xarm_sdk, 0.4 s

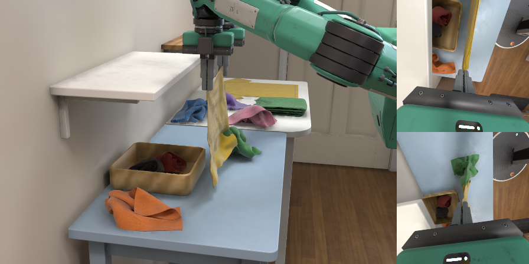R 578 90 1081, -1 3 -100, -100 0 1, 2. L 576 339 1094, 0 0 -100, -100 -1 0, 2. Base. Camera 376 1408 1328, 19 -93 -31, -98 -21 1
right.set_servo_cartesian([578.4, 89.8, 1081.1, 179.6, 1.6, -90.3])
right.set_gripper_position(15)
left.set_servo_cartesian([575.8, 339.0, 1094.3, -180.0, 0.1, -89.6])
left.set_gripper_position(13)
base.move(0.0, 0.0, 0.0)

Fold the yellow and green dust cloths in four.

right.set_servo_cartesian([580.8, 91.7, 1083.0, 179.9, 1.1, -90.4])
right.set_gripper_position(1)
left.set_servo_cartesian([578.3, 340.2, 1092.7, -179.9, 0.2, -89.6])
left.set_gripper_position(20)
base.move(0.0, -0.1, 0.0)
